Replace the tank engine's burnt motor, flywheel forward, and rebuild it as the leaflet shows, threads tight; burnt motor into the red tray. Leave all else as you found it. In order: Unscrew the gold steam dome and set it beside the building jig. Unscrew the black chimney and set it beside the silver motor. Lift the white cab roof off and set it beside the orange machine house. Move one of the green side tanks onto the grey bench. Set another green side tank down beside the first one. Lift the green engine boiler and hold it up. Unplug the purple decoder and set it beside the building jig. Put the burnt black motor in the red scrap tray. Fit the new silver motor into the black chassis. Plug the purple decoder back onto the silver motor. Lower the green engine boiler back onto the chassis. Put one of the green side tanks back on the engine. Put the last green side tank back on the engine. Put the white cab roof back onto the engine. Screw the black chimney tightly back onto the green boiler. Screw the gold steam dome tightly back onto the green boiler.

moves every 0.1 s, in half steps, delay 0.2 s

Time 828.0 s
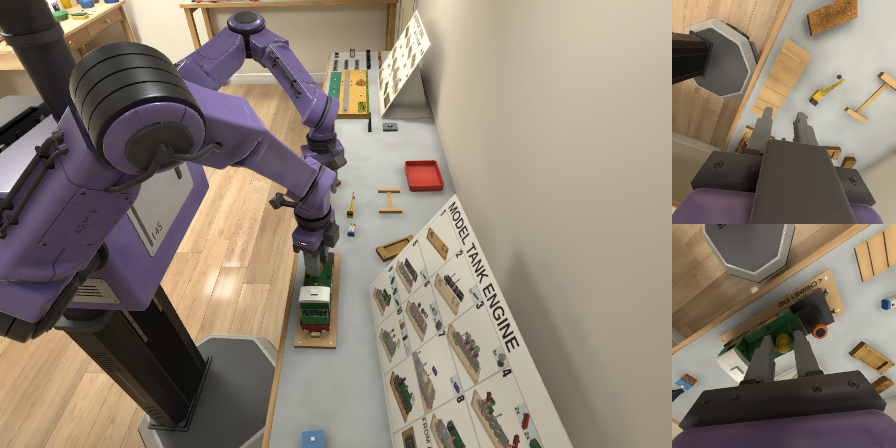C543 R486654380499600500549501587029e454538332 L489650439500600500596500528033e442575506

hold
hold
hold
hold
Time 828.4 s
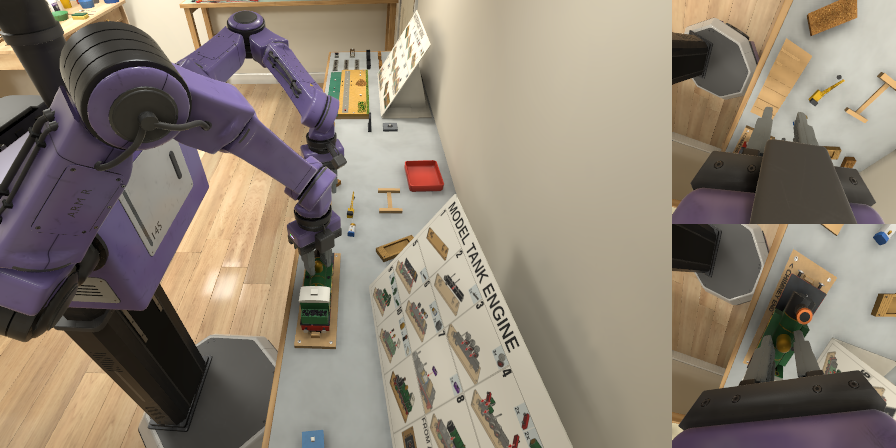C543 R486654380499600499582501557029e450536337 L489650439500600500596500528033e442575506

R500500500500462500471
R500500500500424500500
R500500500502384501500e535520446
R500500500502364501500
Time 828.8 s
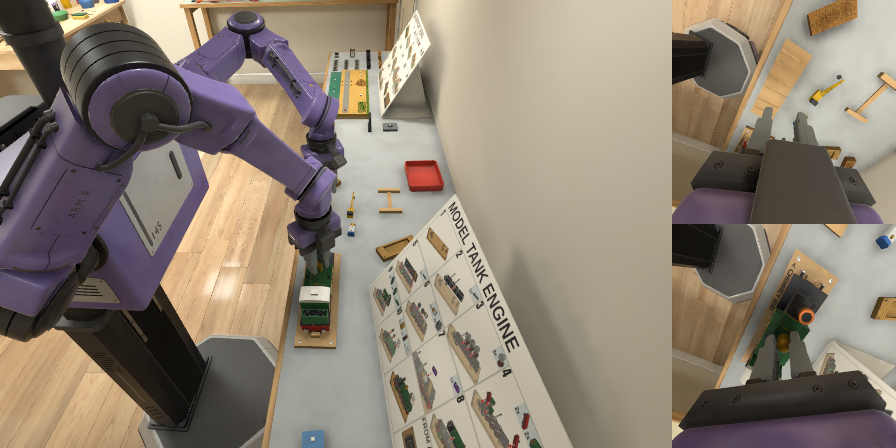C543 R486654380499600499576501565019e450537336 L489650439500600500596500528033e442575506

R500500500502352501500e545536429
R500500500502348501500
R500500500502348501500e543548432
R502500501502348501500
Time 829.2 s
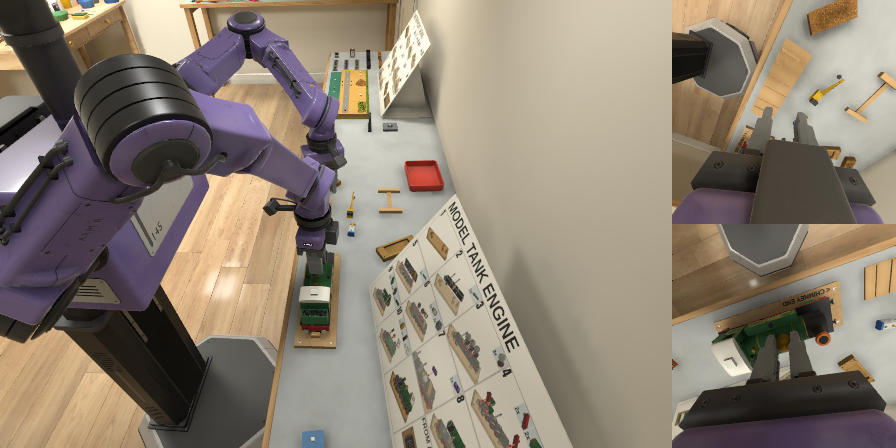C543 R485654380500600499507501600019e456540327 L489650439500600500596500528033e442575506

R501500503502348501500e539556439
R501500503502348501500
R501500503502350501500e531560446
R499500502502350501500
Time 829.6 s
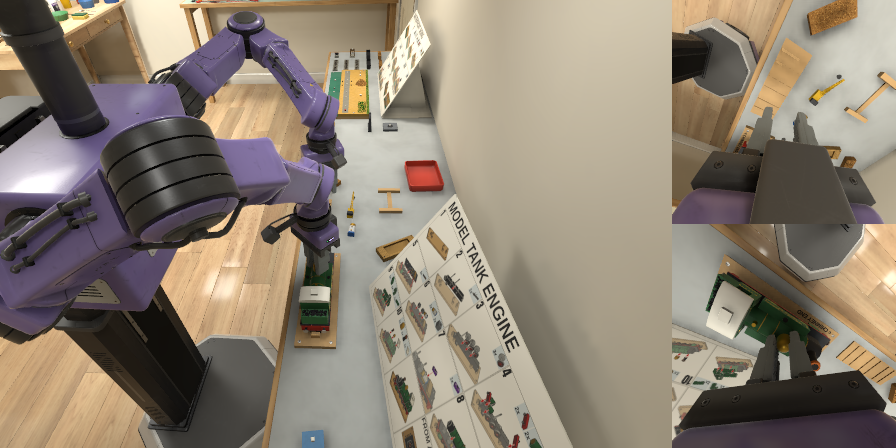C543 R486654380500600499426501567019e463548317 L489650439500600500596500528033e442575506

R499500502502348501500e525566457
R499500502502348501500
R499500502501348503500e518562464
R499500502501348503500
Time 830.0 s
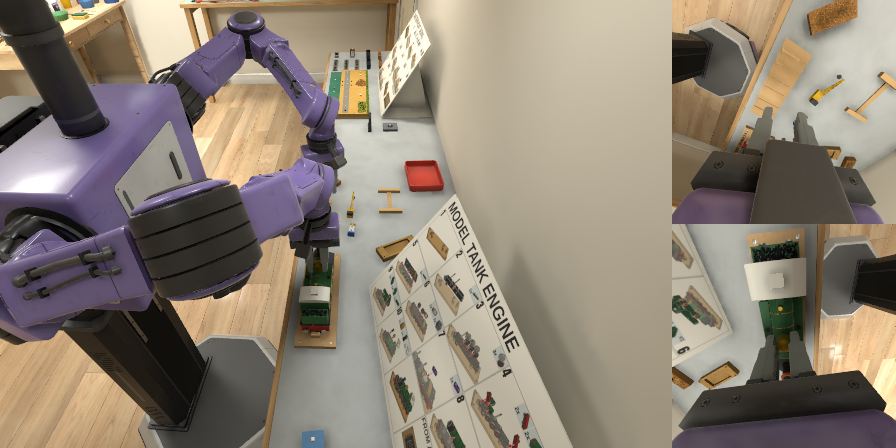C543 R486654380500600499401500485019e468558309 L489650439500600500596500528033e442575506

R499500502502348501500e513560473
R499500502502348501500
R499500502502348501500e509562475
R499500502502348501500
